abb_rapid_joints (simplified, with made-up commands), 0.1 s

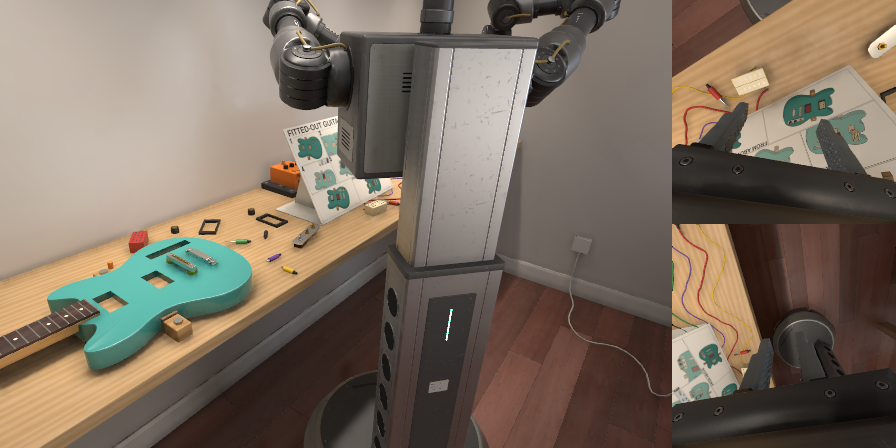R joints 138 52 -124 131 -76 25 -149, 399 -349 310, 0 0 -100, -74 -67 0, 28. L joints 110 3 -115 123 -60 5 27, 379 52 168, 0 0 -100, 1 100 0, 82. Torso joints 745. Base. Camera -840 408 560, 88 -21 -43, -22 -97 3
T_ROB_R: MoveAbsJ [137.6,51.9,-123.9,130.5,-76.0,24.5,-149.2], v10, fine, tool0;
T_ROB_R: g_MoveTo 27.9;
T_ROB_L: MoveAbsJ [109.9,3.0,-114.7,123.3,-59.6,4.7,26.8], v10, fine, tool0;
T_ROB_L: g_MoveTo 81.6;
Set_torso [745.3];
Set_base [0.0,0.0,0.0];

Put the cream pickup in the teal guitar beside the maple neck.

T_ROB_R: MoveAbsJ [137.6,52.0,-124.0,130.5,-76.1,24.5,-149.4], v10, fine, tool0;
T_ROB_L: MoveAbsJ [105.5,-2.5,-114.8,117.1,-60.8,2.9,41.9], v300, fine, tool0;
